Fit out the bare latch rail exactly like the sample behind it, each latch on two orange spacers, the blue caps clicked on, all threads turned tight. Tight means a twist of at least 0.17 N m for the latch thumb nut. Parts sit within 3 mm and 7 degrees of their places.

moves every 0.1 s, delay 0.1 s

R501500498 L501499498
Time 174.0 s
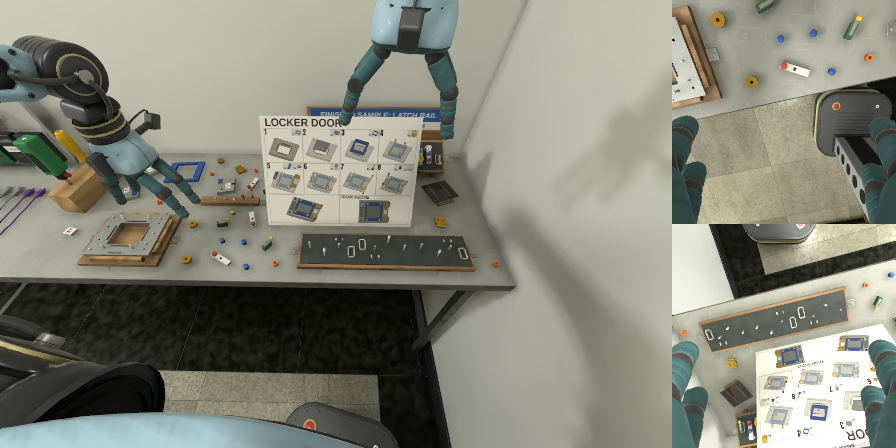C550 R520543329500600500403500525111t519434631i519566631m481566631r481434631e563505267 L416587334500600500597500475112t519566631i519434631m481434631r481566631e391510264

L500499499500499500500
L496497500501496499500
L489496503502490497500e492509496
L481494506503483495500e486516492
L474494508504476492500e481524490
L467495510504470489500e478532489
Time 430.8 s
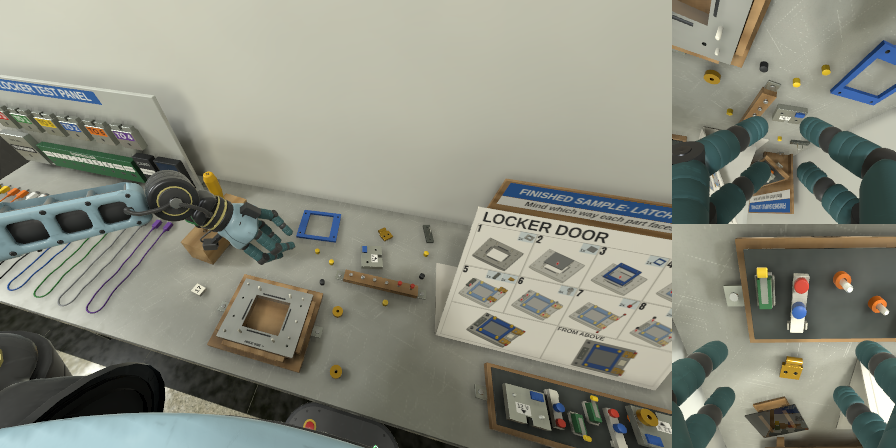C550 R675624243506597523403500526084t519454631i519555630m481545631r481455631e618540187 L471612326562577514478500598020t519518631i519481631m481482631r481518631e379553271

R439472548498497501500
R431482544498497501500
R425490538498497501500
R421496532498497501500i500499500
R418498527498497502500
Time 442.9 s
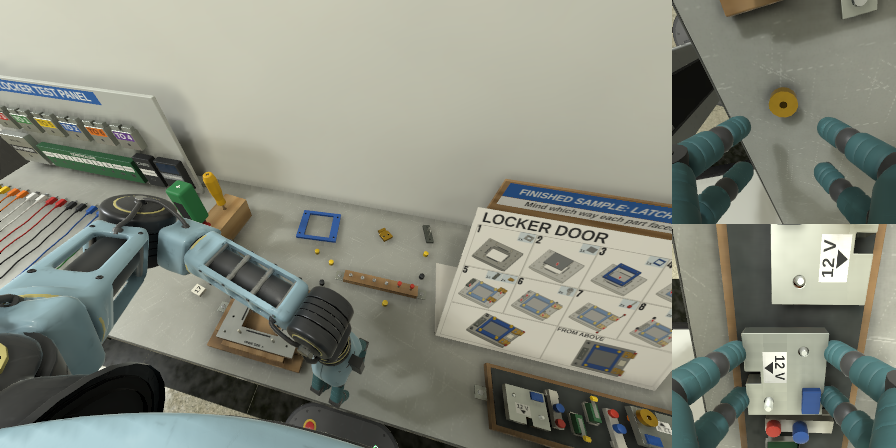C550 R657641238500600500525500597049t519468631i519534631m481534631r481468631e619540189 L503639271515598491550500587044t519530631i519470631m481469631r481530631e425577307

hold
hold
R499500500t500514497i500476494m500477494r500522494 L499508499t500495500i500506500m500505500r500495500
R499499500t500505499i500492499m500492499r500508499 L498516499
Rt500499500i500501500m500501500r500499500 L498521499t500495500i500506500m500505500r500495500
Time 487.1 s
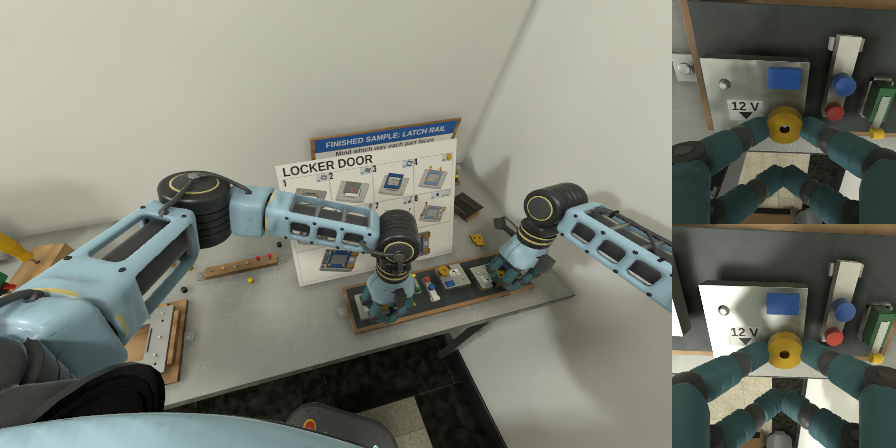C550 R598637316504598483596500527017t518484630i519517630m481503626r481493627e612569252 L526638299504598483597501525016t519517630i519484630m481495627r481505627e448570311

R498499499500505500500 L497499499501509500500
R499499499500504500500 L497499499501508500500
R499499499500503500500 L498499499500506500500
hold
hold
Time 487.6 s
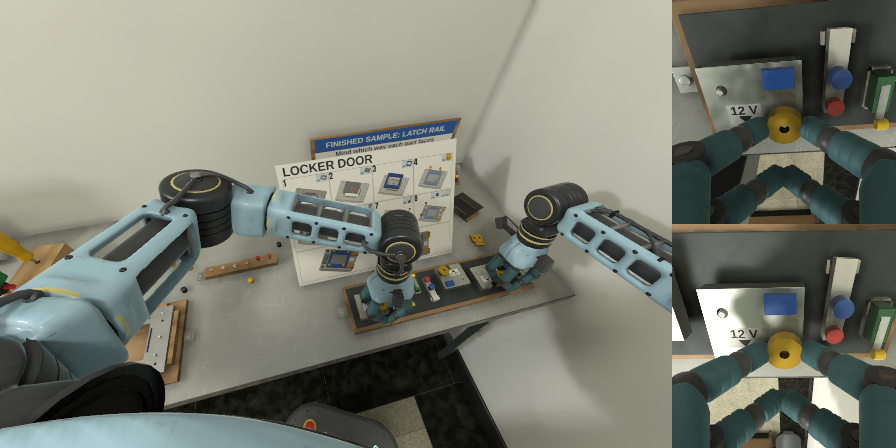C550 R598638316503598483597501523017t518484630i519517631m481503626r481493627e612569252 L525638299502599483599501514016t519517630i519484631m481495627r481505627e449570311

hold
hold
R499498499t500511496i500482493m500489495r500511495 Lt499489496i500518492m500511494r500489494
R499497499t500501500i500501500m500499500r500499500 L498498499t500501500i500499500m500501500r500501500
Rt500498500i500502500m500502500r500498500 Lt500502500i500498500m500498500r500502500
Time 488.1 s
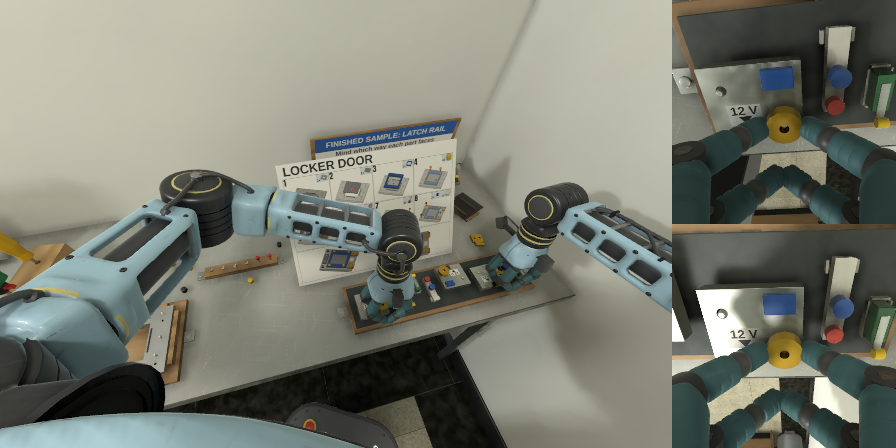C550 R598637316503598483598501522018t518483631i519518631m481504627r481493627e612569252 L525638299501598482599501513017t519517630i519483631m481494627r481505627e449570311

R499496499t500496500i500504500m500504500r500496500 L499497499t500504500i500496500m500496500r500504500
R499495499t500494500i500506500m500512502r500492501 L499496499t500506500i500494500m500489501r500510501
R499493498t501493500i500506500m500514503r500490502 L499493498t499506500m500487503r500512503
R500486495t501497500i500502500m500513503r500490503 L495486497t499502500m500488503r500512503
R503479489m500509502r500492502 L490479493m500492502r500508502
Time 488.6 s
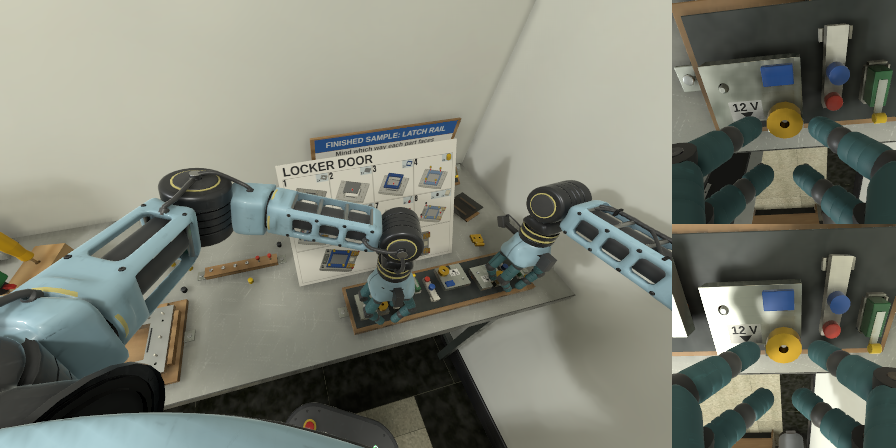C550 R598636316503598483598501521031t518476631i519524631m481513629r481485628e612568252 L525636298501598482599501513030t519524630i519477631m481485628r481515628e449569311

R509474473t500501500m500506501 L476474482m500495501r500505501
R517471457m500504501r500497501 L463472471t500500501m500497501r500503501
R521468446r500498501 L454469464r500502501
R522466444 L452467462500500500500
R519470451 L457471467r500501500
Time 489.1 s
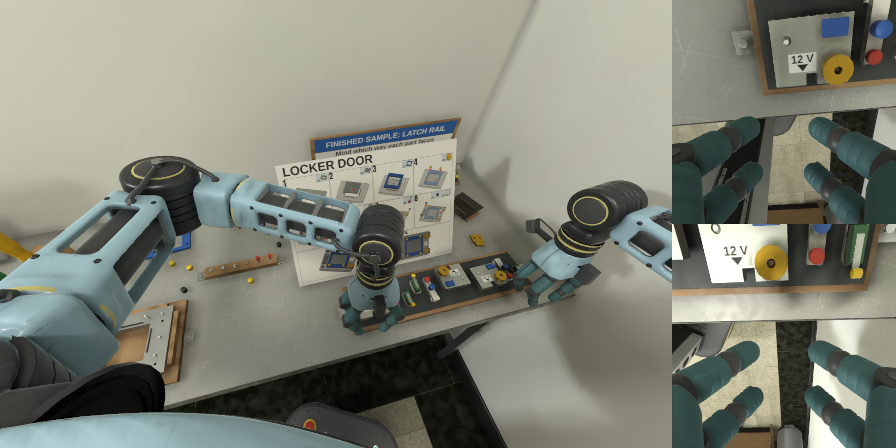C550 R604624302503599484598500521032t519476631i519524631m481523631r481476631e620564239 L513625289502599483599500513032t518524631i519476631m481477631r481523631e439565312

R514476462 L466477475
R509486477 L479486485
R504493489 L489493493
hold
hold
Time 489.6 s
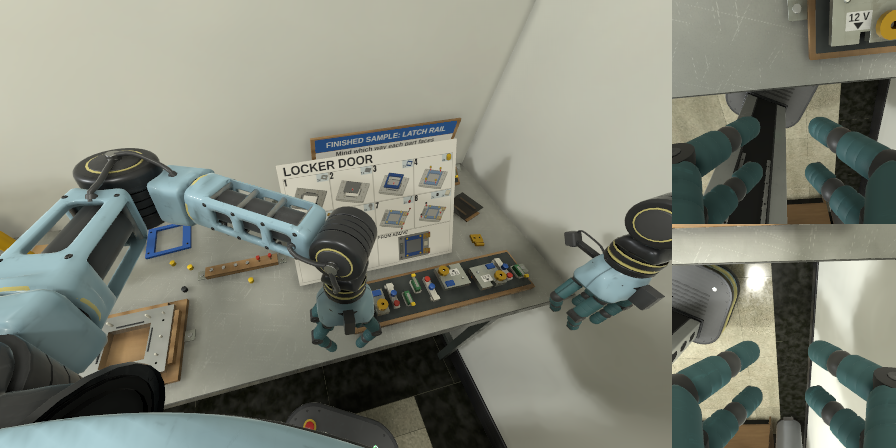C550 R609617290503599483598500521032t519476631i519524631m481523631r481476631e625558225 L503617282502599483599500513032t519524631i519476631m481476631r481524631e428561312

hold
hold
hold
hold
hold
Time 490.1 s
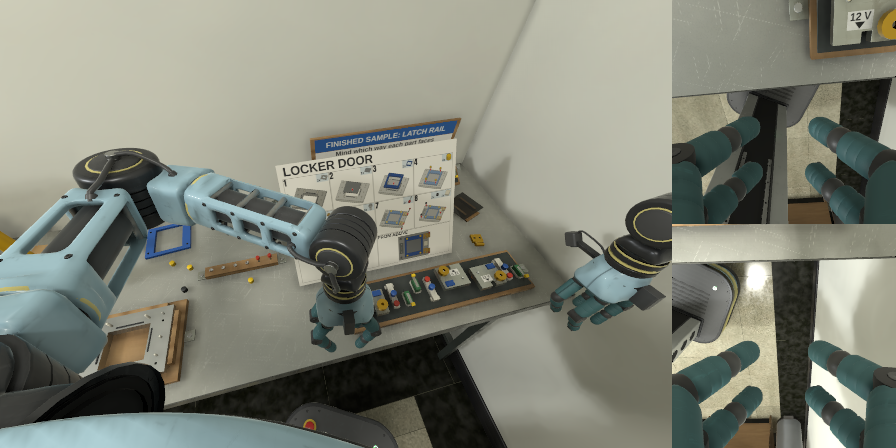C550 R609617290503598483598501521032t519476631i519524631m481523631r481476631e625558225 L503617281502598483599501513032t519524631i519476631m481476631r481524631e428561312

hold
hold
hold
hold
hold
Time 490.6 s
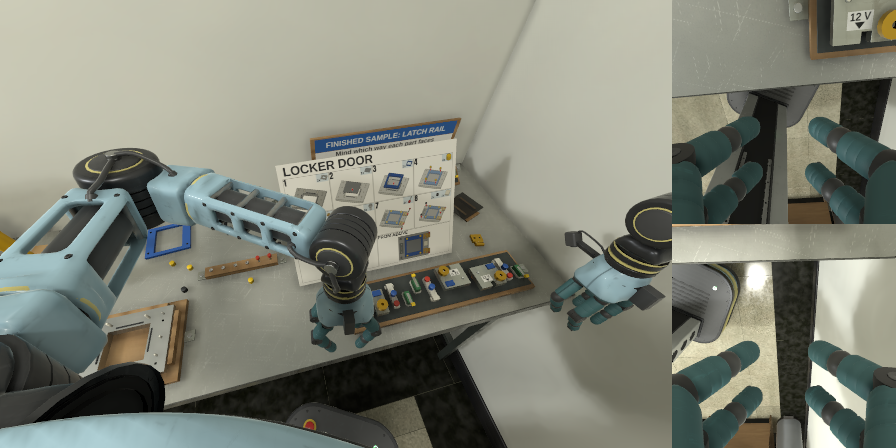C550 R609617290503598483598501521032t519476631i519524631m481523631r481476631e625558225 L503617281502598483599501513032t519524631i519476631m481476631r481524631e428561312

done
